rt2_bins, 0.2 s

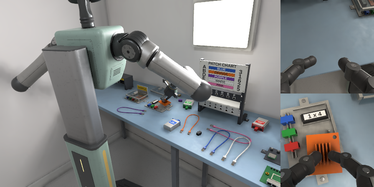R 476 -193 66, 32 48 -82, 89 -44 9, 9, tips 0 -18 144, 23 78 144, 0 9 145, -23 86 141. L 346 441 167, 61 -35 -71, -50 -86 0, 34, tips 0 27 145, 23 -96 135, 0 -25 147, -23 -100 131. Base. Camera -632 -690 660, 77 49 -40, 50 -86 -9

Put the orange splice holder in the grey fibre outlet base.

0 134 140 122 128 128 131 255 128 130 128 128 128 128 128 126 128 128 125 130 128 128 128 128 128 128 186 128 128 128 128 128 128 128 128 128 128 128 128 128 128 128
